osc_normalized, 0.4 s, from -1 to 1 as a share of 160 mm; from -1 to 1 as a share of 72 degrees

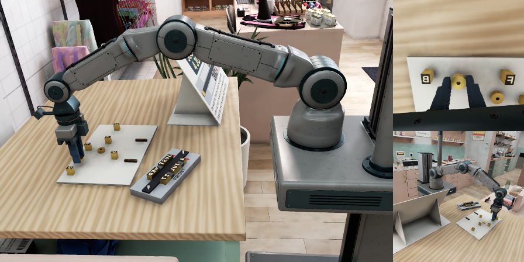R 748 40 38, 0 0 -100, 7 -100 0, 24. Base. Camera 253 916 629, 13 -86 -49, -99 -11 -6

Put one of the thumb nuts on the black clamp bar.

[-0.260, -0.041, 0.201, 0.000, -0.001, 0.310, 0.72, 0.000, 0.000, 0.000]
